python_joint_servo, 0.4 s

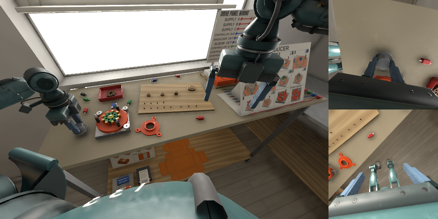R joints 116 30 -92 101 -66 96 -107, 408 -86 219, 0 0 -100, 0 -100 0, 110. L joints 125 99 -124 120 86 -93 -40, 315 442 44, 0 0 -100, 89 46 0, 35. Torso joints 392. Base. Camera 109 22 425, 71 19 -68, 26 -97 0
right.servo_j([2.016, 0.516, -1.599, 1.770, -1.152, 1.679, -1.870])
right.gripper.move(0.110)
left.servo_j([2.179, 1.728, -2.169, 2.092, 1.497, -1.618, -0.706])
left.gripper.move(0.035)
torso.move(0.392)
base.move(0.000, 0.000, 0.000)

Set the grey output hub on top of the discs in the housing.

left.servo_j([2.218, 1.710, -2.048, 2.086, 1.581, -1.756, -0.697])
left.gripper.move(0.029)
